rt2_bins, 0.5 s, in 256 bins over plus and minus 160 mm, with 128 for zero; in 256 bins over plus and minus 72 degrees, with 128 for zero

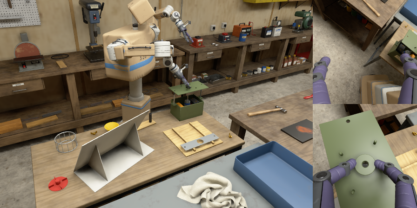R 415 6 235, 58 28 -77, 45 -89 1, 31, tips 0 -23 145, 0 24 146. L 294 429 434, 65 -19 -73, -2 -97 24, 126, tips 0 75 146, 0 -74 147. Base. Camera 770 -1456 924, -33 81 -49, 92 38 1

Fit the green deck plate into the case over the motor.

0 128 128 119 127 129 128 223 128 128 128 128 128 128 128 128 128 128 128 128 0 128 128 128 128 128 128 128 128 128
